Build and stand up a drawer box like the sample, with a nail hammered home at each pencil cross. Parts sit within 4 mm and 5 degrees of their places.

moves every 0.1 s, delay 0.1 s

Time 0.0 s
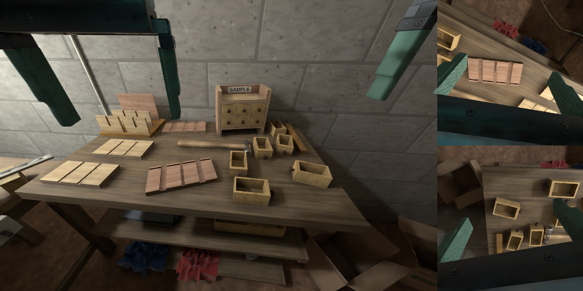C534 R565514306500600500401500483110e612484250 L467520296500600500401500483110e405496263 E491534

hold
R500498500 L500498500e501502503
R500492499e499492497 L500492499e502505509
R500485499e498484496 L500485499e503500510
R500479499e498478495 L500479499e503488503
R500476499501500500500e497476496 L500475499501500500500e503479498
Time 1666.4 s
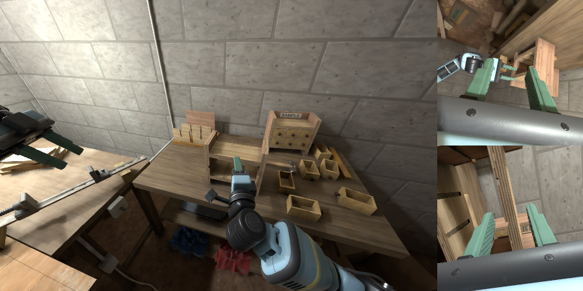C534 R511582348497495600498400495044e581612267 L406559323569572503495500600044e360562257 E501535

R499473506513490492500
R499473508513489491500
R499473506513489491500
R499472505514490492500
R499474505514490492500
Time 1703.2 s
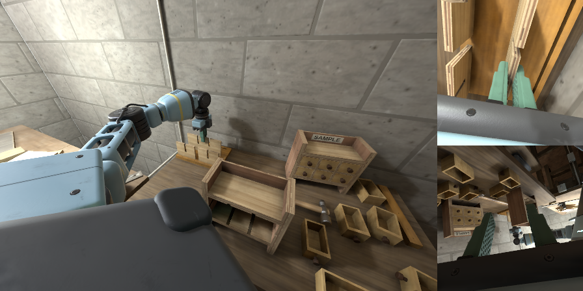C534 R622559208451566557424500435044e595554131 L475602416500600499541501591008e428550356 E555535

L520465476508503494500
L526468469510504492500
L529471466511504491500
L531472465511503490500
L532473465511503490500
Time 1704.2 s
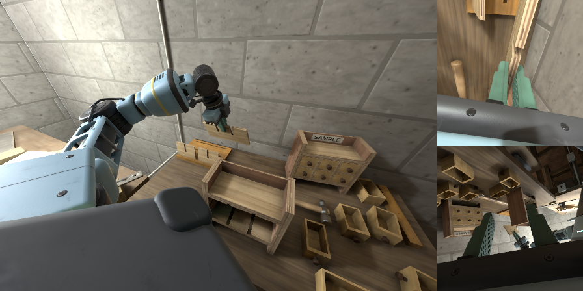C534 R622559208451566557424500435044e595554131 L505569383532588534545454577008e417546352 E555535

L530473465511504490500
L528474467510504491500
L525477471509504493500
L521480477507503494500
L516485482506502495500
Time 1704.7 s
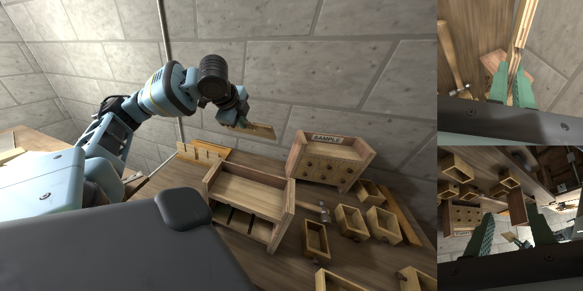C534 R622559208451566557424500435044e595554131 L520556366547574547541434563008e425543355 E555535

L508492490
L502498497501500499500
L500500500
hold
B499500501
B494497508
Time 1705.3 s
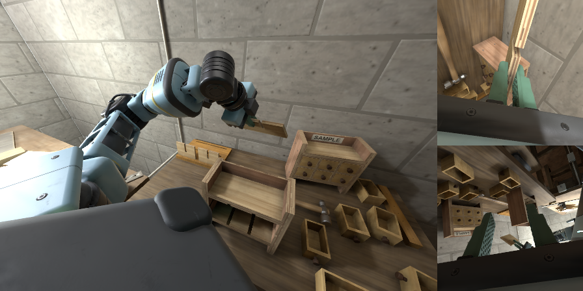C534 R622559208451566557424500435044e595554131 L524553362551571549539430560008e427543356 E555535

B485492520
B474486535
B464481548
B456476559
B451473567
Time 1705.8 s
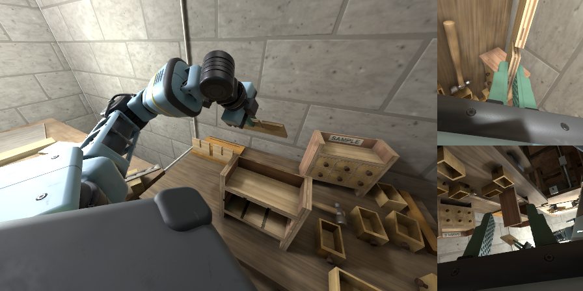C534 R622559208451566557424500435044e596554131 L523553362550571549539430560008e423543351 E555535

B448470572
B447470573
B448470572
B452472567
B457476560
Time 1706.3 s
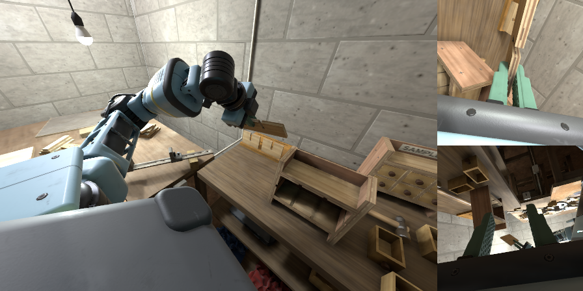C534 R622559208451566557424500435044e596554131 L524553362551571549539430560008e423543352 E555535

B465481548
B474486536
B485492521
hold
hold
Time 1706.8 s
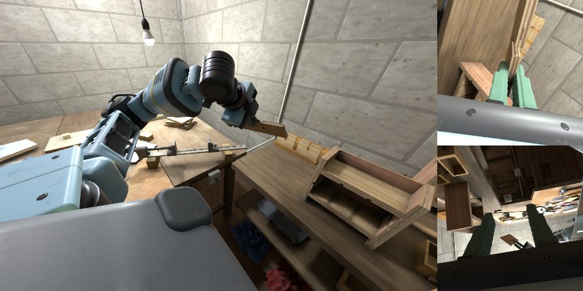C534 R622559208452566557424501435044e596554131 L524553362551570550539430560008e428543356 E555535

hold
hold
hold
hold
hold
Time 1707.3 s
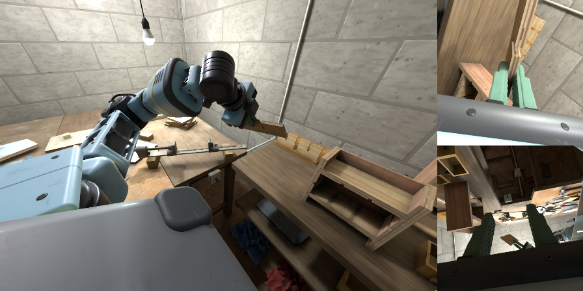C534 R622559208451566557424500435044e595554131 L524553362551571549539430560008e428543356 E555535

hold
E490500
E465500
E431500
E398500
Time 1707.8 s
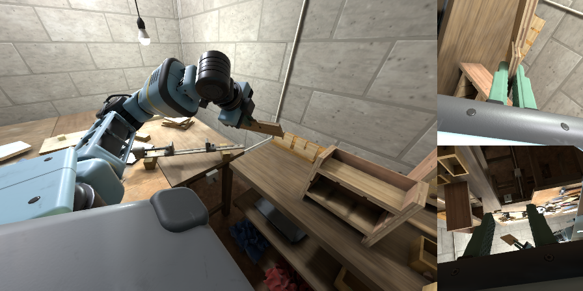C534 R623559218447566553429500429044e603554139 L514553364547571553534430563008e418543350 E550535

E374500
E364500
E367500
E385500
E415500
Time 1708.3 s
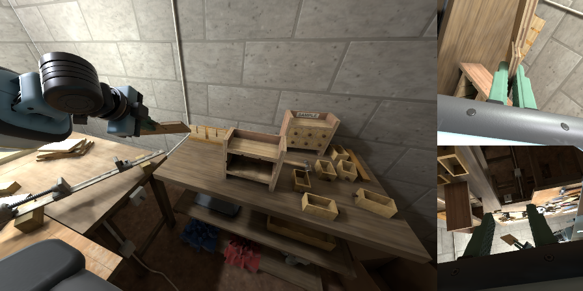C534 R605559299426566509488500401044e637554224 L428553346504571571488430571008e362543276 E512535

E451500
hold
hold
hold
hold
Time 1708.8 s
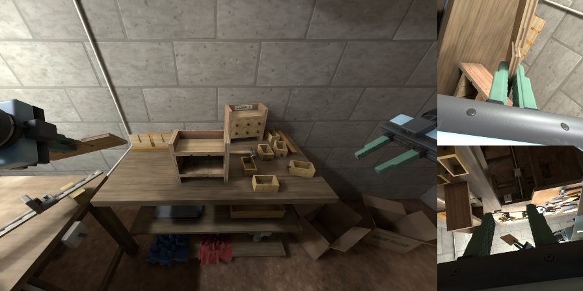C534 R587559322426566492511500401044e635554256 L404553327488571570472430566008e355543244 E499535

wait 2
R501504492500503500500 L509505500503501501500
R503508484500507500500 L519512501506501502500
R506512476500510499500 L529518501508502502500
R507514472500512499500 L536523502510503503500
R506513475500515499500 L540527503512503504500
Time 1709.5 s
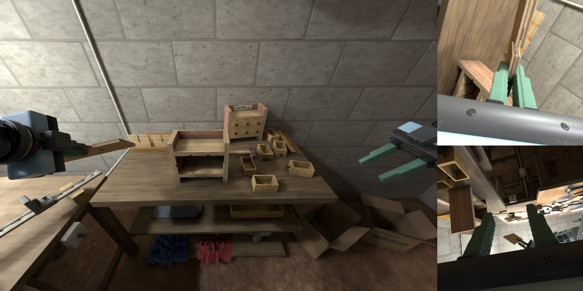C534 R588563314426567500500500400044e641550239 L413559328487564576476424560008e357546250 E499535

R505509483500516499500 L541528504513503503500
R502501502499516498500 L542528504513504503500
R499493519499516498500 L543529505512504504500e524523536
R497489530499514498500 L544529505513503504500e529525537
R497487532499512498500 L543527504513503503500
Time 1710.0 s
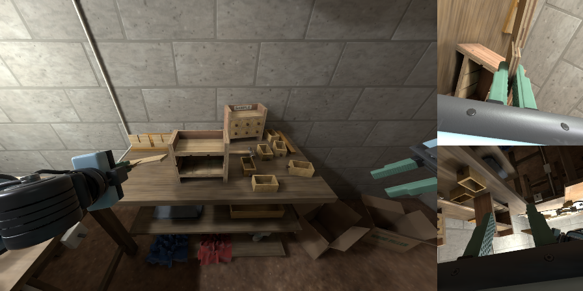C534 R589564314431569521471500404044e643546231 L436574330489543589486410542008e369558268 E499535

R497487529500510499500 L543528504513504503500
R497491522500507499500 L542528504513503504500
R498494512500504499500 L543528504514503504500e539531524
R499498504 L543528504513504504500e538528519
L541527504513504504500e538526515
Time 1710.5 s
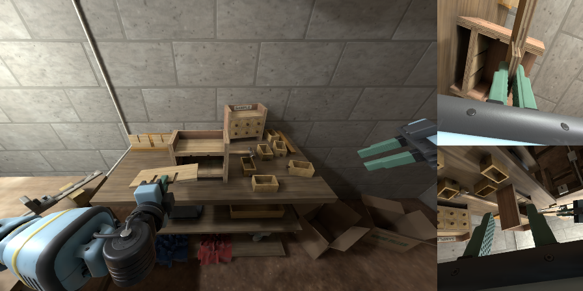C534 R588559325436571529458499409044e641550240 L459590332493519598494402519008e389576281 E499535

L539525505512503503500e538523512
L533522507510502502500e533518509
L525517510508502502500
L514509513
L504503515501501501500
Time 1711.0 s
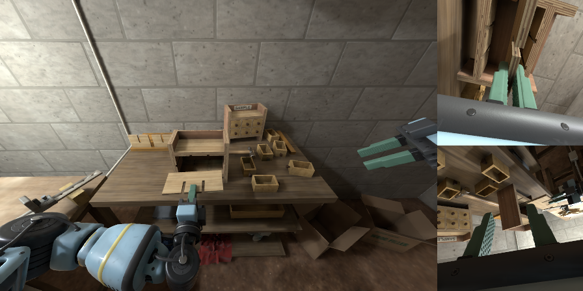C534 R588559325436571529458500409044e641550240 L477602336497500600500400500008e404584286 E499535

L500500510
hold
hold
L501498504500502500506
L502498508500503501500
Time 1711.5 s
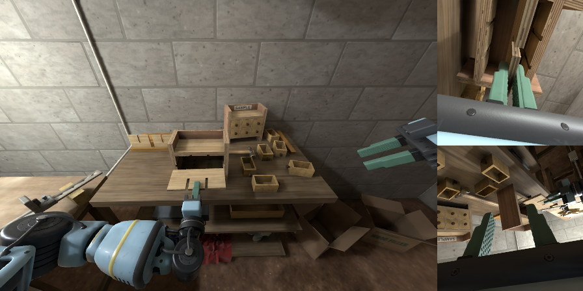C534 R588559325436571529458500409044e641550240 L477602340498501600500400501008e403583286 E499535

L501498510500503501500
L501499509
L500499505501502500500
hold
L500500500500500500500
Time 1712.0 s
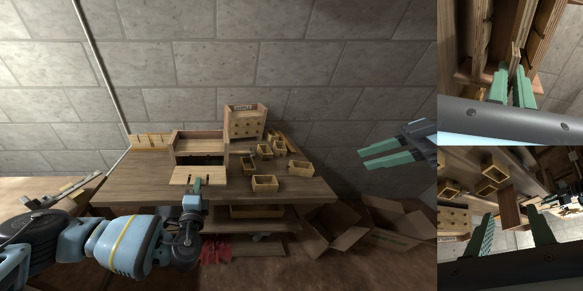C534 R588559325436571529458500409044e641550240 L477602344502500600501400500009e402582286 E499535

hold
hold
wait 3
L500500500500500501500
hold
L499500500
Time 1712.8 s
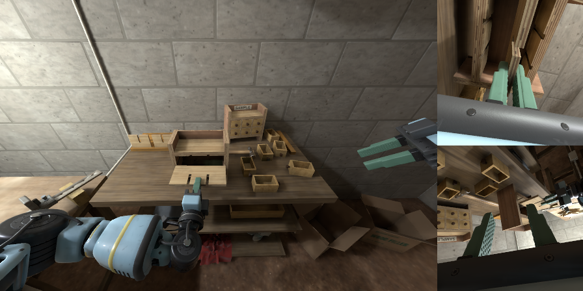C534 R588559325436571529458500409044e641550240 L478602344502501600502400501009e402582287 E499535

hold
hold
hold
L501500500500501500500
L501500500500501499500
L500500501
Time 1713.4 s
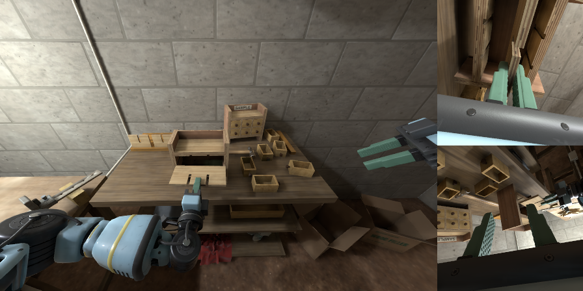C534 R588559325436571529458500409044e641550240 L478602344503501600501400501009e402582286 E499535

L500500502
L500500502
L500500502
hold
L500500502
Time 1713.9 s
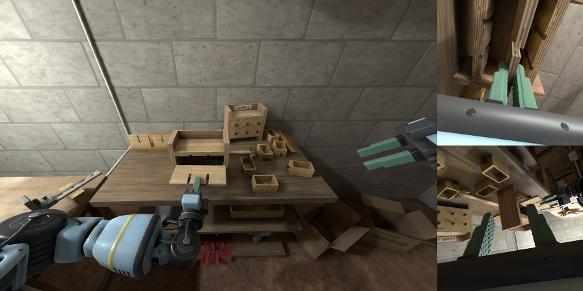C534 R588559325436571529458500409044e641550240 L477602345503501600501400501009e402582286 E499535

L499500502e500496502
L498500502
hold
R500500500 L500499501
L501499502500499500500
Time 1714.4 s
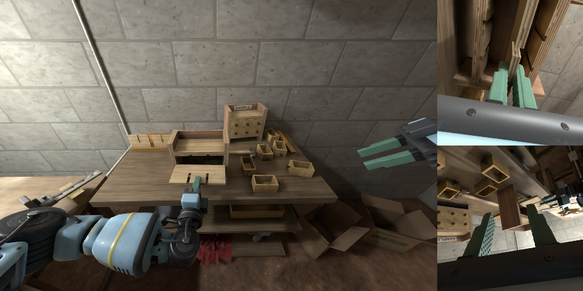C534 R588559325436571529458500409044e641550240 L477602345503501600501400501009e401580287 E499535

L501500502500498500500
L501500502
L500500502500499500500
L501500503500499500500
L501500504500498500500
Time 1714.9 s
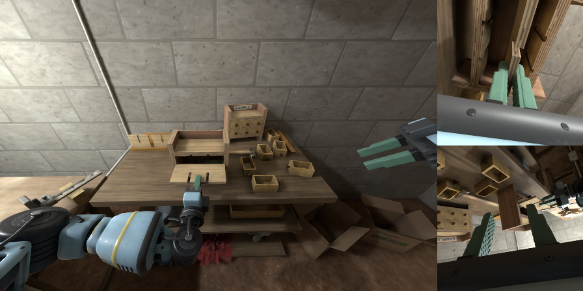C534 R588559325436571529458500409044e641550240 L478602347500501600501400501009e403581287 E499535

L501500504
L500500504
hold
L500500501
hold
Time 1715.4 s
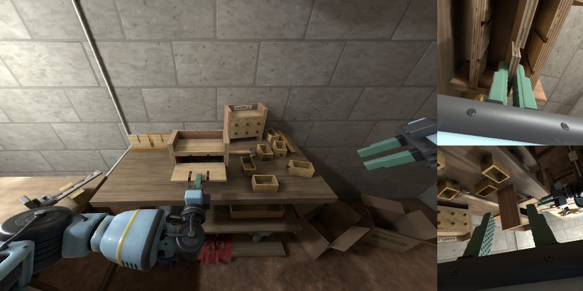C534 R588559325436571529458500409044e641550240 L478602348499501600501400501009e404581288 E499535

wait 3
L500500502
L500500504
L500500505
L500500505
L500500505
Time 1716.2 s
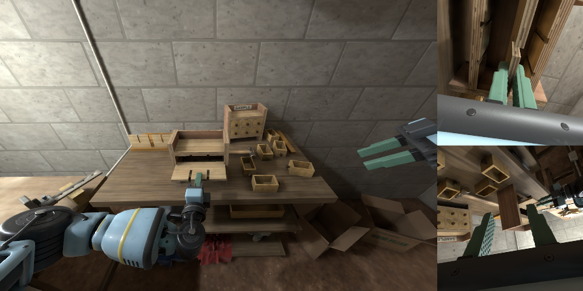C534 R588559325436571529458500409044e641550240 L478602350499501600501400501009e404581288 E499535

L500500505
L500500505
L500500505
L500500505
L500500505
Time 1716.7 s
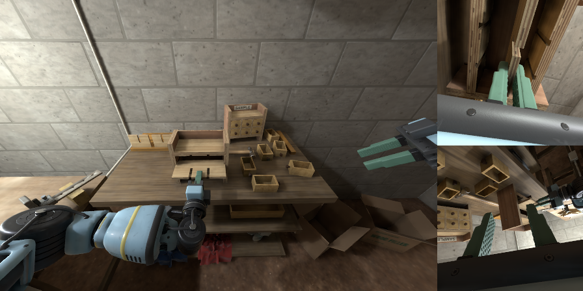C534 R588559325436571529458500409044e641550240 L478602353499501600501400501009e405581288 E499535

L500500505
L500500504
L500500503
hold
L500500500
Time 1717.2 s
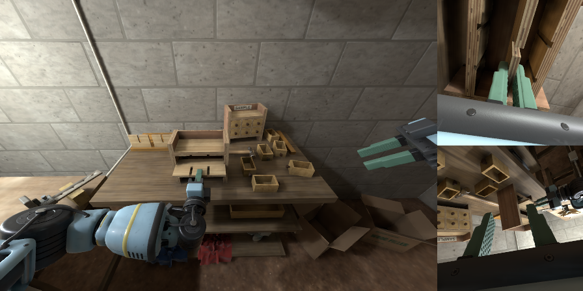C534 R588559325436571529458500409044e641550240 L478602355499501600501400501009e405580288 E499535

hold
L500500500500500500513
hold
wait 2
L500500498
L500500491e499499500
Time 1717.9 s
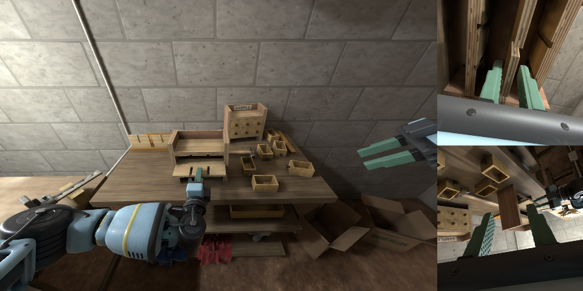C534 R588559325436571529458500409044e641550240 L478602355499501600501400501022e405580288 E499535

L500500484e498500499
L503500483e501502499
L506500487
L505500493
hold
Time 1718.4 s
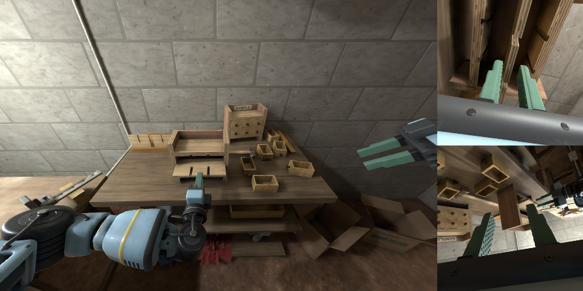C534 R588559325436571529458500409044e641550240 L479602348499501600501400501022e405581288 E499535

hold
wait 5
L500500500500500500478
hold
hold
hold
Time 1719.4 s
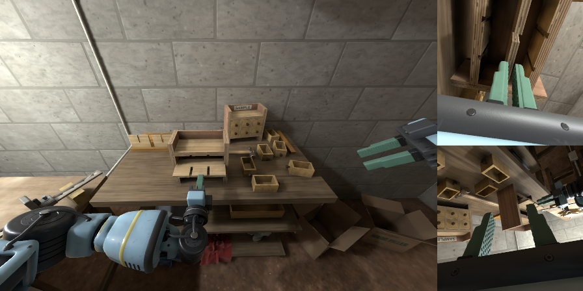C534 R588559325436571529458500409044e641550240 L479602348499501600501400501000e406582288 E499535

L500500502
L500500504
L500500505
L500500505
L500500506
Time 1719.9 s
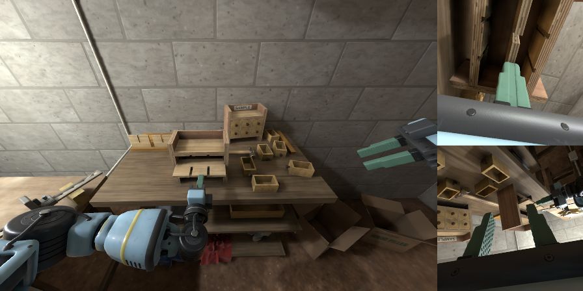C534 R588559325436571529458500409044e641550240 L479602349499501600501400501000e406581288 E499535

L500500506
L500500506
L500500506
L500500506
L500500505
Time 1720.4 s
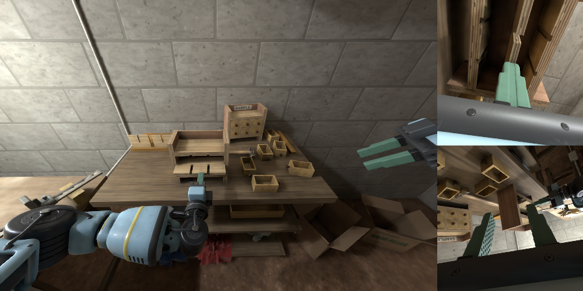C534 R588559325436571529458500409044e641550240 L479602352499501600501400501000e406581289 E499535

L500500505
L500500506
L499500506
L499500505
L499500506
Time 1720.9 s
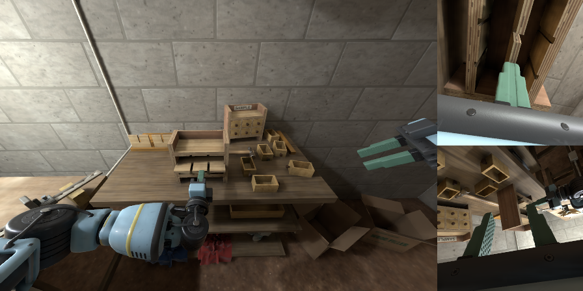C534 R588559325436571529458500409044e641550240 L479602355499501600501400501000e406581289 E499535

L500500506
L500500506
L500500505
L500500505
L500500506e501496503
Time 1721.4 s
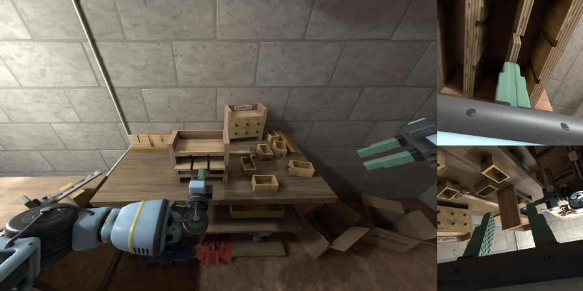C534 R588559325436571529458500409044e641550240 L479602358499501600501400501000e407580289 E499535

L500500506
L500500506
L500500505
L500500505
L500500506
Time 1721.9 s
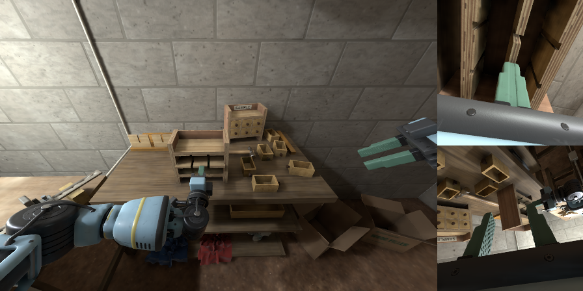C534 R588559325436571529458500409044e641550240 L479602361499501600501400501000e408579290 E499535

L500500506
L500500504
L500500502
hold
hold
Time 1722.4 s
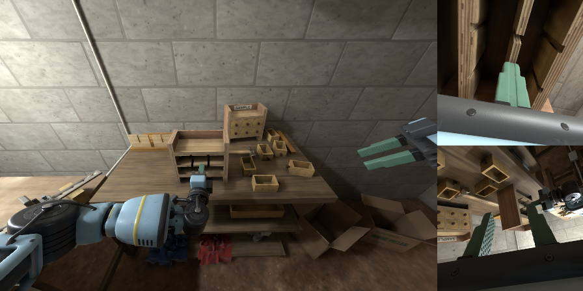C534 R588559325436571529458500409044e641550240 L479602363499501600501400501000e408579290 E499535

L500500490
L499499479499500499500
L491496473496500497500e486498495
L482492474492499495500
L475489480489498493500
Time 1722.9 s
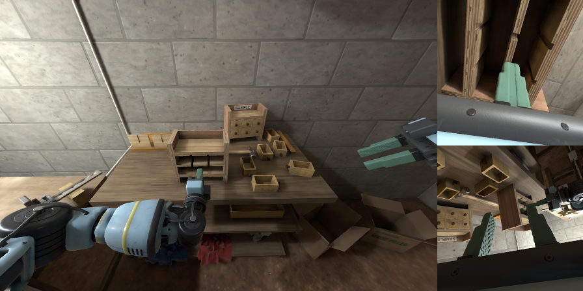C534 R588559325436571529458500409044e641550240 L475600353499507600497400507000e402578288 E499535

L470487486486497491500
L468485489485497491500
L468485489486498491500e466481486
L468485489486498490500e468479485
L469486488485497490500e469480483
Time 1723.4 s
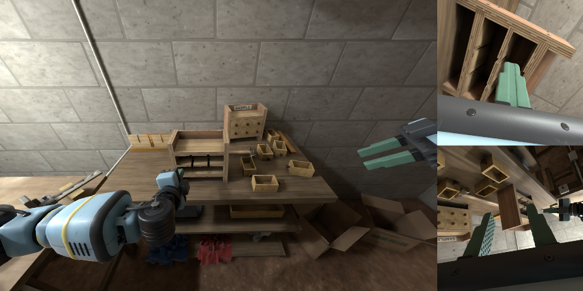C534 R588559325436571529458500409044e641550240 L459592346498533594479408532000e384570281 E499535

L469485488485497491500e470480481
L469485488485498491500e471479478
L469485488485498490500e472479476
L469485488486497490500e474479475
L469486488485497491500
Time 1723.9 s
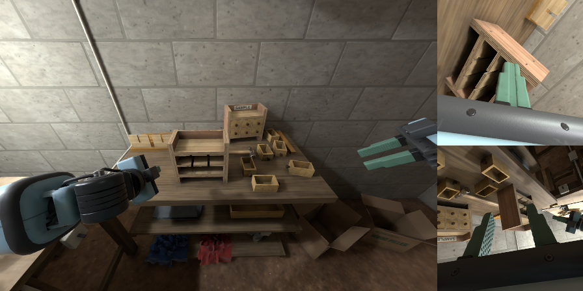C534 R588559325436571529458500409044e641550240 L442584339501558582461425554000e369559268 E499535

L470485487485498491500
L470485487485498490500
L469484487485498490500
L470484487485498491500
L470484487485497491500
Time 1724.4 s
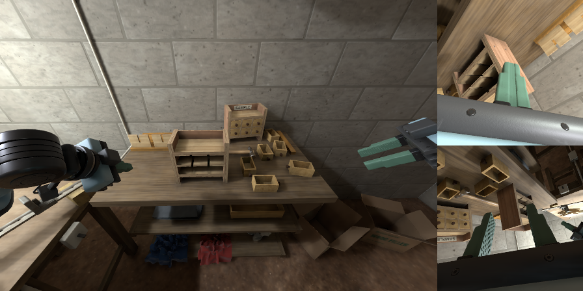C534 R588559325436571529458500409044e641550240 L425575332510577563447450569000e359550253 E499535

L470484487485497490500
L471484486485498490500
L471483486485498490500
L472484487485498491500
L473485488486498492500
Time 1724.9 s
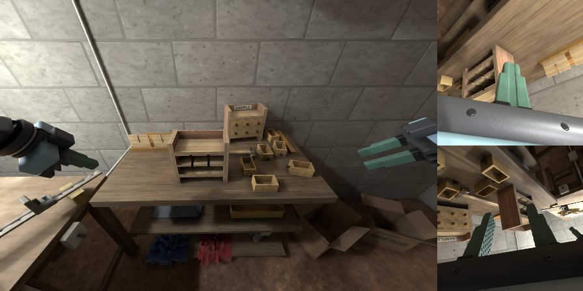C534 R588559325436571529458500409044e641550240 L409566325523588541437481576000e355546244 E499535

L477486489488498492500
L481489491491498494500
L485491493493499496500
L492495496496499498500
L498499499498500499500
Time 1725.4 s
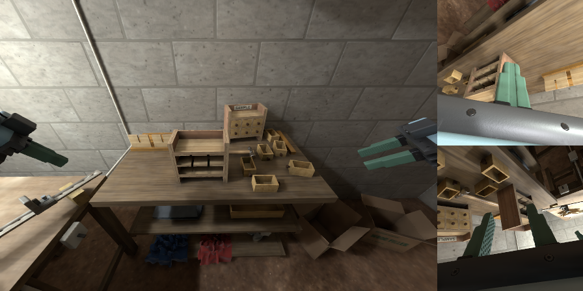C534 R588559325436571529458500409044e641550240 L400561320532591528434500575000e354545242 E499535

hold
L500501501500500500500
hold
L500500500 B502500505
B505499513
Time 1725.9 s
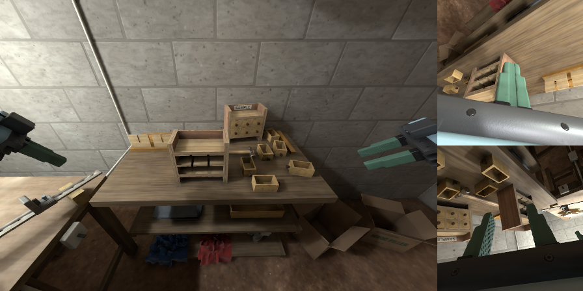C534 R588559325436571529458500409044e641550241 L400561321532591528434500575000e354545243 E499535

B508498523
B512497532
B515496540
B518495548
B520495556
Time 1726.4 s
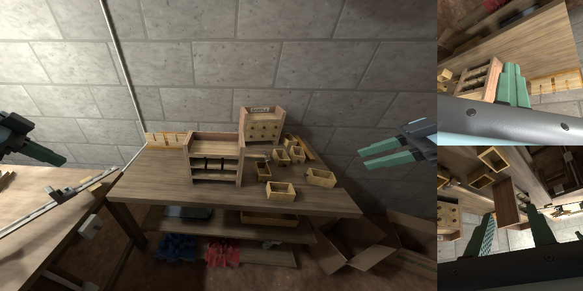C534 R588559325436571529458500409044e641550241 L400561321532591528434500575000e354545243 E499535

B522495562
B525495568
B527495573
B528494577
B529494580
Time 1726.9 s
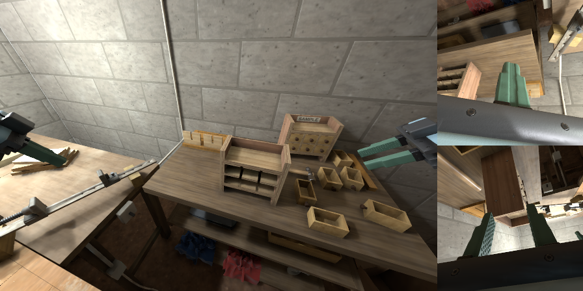C534 R588559325436571529458500409044e641550240 L400561321532591528434500575000e354545242 E499535

B529494581
B529494582
B529494581
B529494579
R500500500 B528494576
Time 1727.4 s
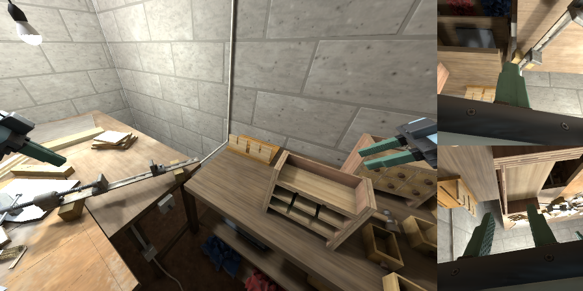C534 R588559325436571529458500409044e641550240 L400561321532591528434500575000e354545242 E499535

B526494572
B524495567
B522495562
B520495555
B517496548
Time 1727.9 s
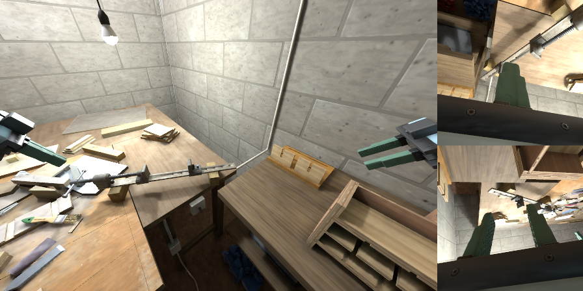C534 R588559325436571529458500409044e641550237 L400561321532591528434500575000e355545244 E499535

B514497540
B511497531
B508498522
B505499512
hold
